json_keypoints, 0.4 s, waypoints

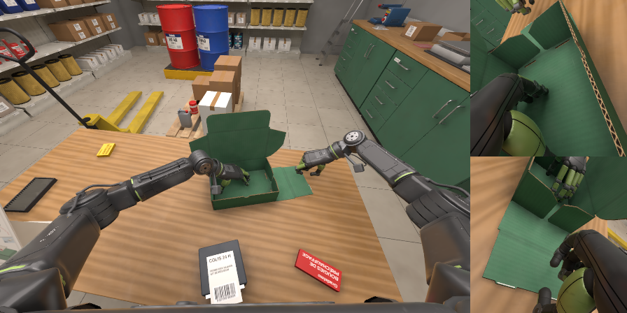R 509 -310 835, 0 10 -100, 7 99 9, 18, tips 17 24 106, 17 70 107, 6 43 74, -10 40 66, -22 39 60. L 467 -5 814, 1 -2 -100, -34 94 -3, 96, tips 15 12 122, 21 -104 125, 4 -110 125, -12 -107 122, -28 -104 102. Base. Head -1 48. Camera 99 -2 1414, 67 -1 -74, -2 -100 0
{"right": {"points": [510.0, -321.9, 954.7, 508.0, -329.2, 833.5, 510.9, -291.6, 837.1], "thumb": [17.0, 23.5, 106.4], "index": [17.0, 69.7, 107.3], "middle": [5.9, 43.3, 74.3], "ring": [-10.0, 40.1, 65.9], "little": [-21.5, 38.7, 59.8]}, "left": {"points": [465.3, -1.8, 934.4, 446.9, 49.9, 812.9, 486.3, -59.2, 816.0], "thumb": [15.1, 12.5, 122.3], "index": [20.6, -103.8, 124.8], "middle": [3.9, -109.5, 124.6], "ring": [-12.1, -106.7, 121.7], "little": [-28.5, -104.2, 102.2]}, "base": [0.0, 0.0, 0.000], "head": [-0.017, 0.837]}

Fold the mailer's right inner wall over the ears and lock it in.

{"right": {"points": [511.2, -321.9, 934.7, 509.9, -329.3, 813.5, 513.0, -291.6, 817.1], "thumb": [17.2, 23.3, 106.4], "index": [16.9, 69.8, 107.3], "middle": [5.9, 43.8, 74.3], "ring": [-10.0, 40.6, 66.1], "little": [-21.4, 38.8, 59.8]}, "left": {"points": [464.4, -1.5, 921.0, 444.9, 49.6, 801.2, 481.8, -52.9, 800.9], "thumb": [15.0, 7.8, 123.5], "index": [20.6, -105.6, 124.6], "middle": [3.8, -103.9, 126.8], "ring": [-12.0, -106.9, 121.7]}, "base": [0.3, -0.2, 0.001]}
